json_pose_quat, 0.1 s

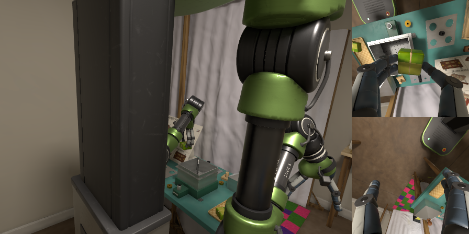R 380 -250 1073, 5 -1 -100, -57 82 -4, 126, tips 0 -75 146, 12 74 147, -12 74 147. L 467 374 1044, 0 -2 -100, 29 96 -2, 46, tips 0 31 144, 12 -32 146, -12 -32 146. Base. Camera -294 -378 1436, 65 72 -23, 75 -66 6
{"right": {"position": [0.380, -0.250, 1.073], "rotation": [0.025, -0.300, 0.954, -0.012], "gripper": 0.126, "thumb": [0.000, -0.075, 0.146], "index": [0.012, 0.074, 0.147], "middle": [-0.012, 0.074, 0.147]}, "left": {"position": [0.467, 0.374, 1.044], "rotation": [0.000, -0.147, -0.989, 0.012], "gripper": 0.046, "thumb": [0.000, 0.031, 0.144], "index": [0.012, -0.032, 0.146], "middle": [-0.012, -0.032, 0.146]}, "base": [0.000, 0.000, 0.000]}

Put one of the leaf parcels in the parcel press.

{"right": {"index": [0.012, 0.073, 0.147], "middle": [-0.012, 0.074, 0.146]}, "left": {"position": [0.452, 0.460, 1.055], "rotation": [0.002, -0.080, -0.997, 0.004], "gripper": 0.031, "thumb": [0.000, 0.009, 0.138], "index": [0.012, -0.013, 0.142], "middle": [-0.012, -0.012, 0.142]}}
